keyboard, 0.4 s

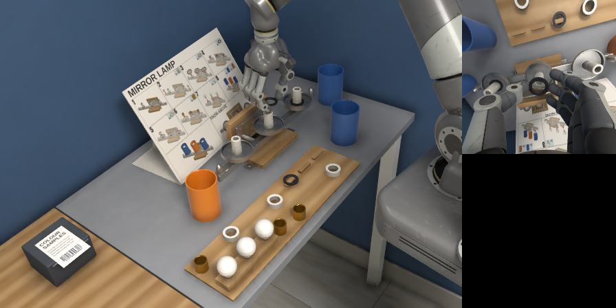R 37 765 1203, 0 100 -1, -83 0 -56, 38, tips 0 -32 176, 30 28 178, 0 29 178, -30 28 178. Base. Camera 948, -6 62 78, 100 9 0

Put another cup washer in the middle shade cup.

> a6 f23 w5 q5 x15
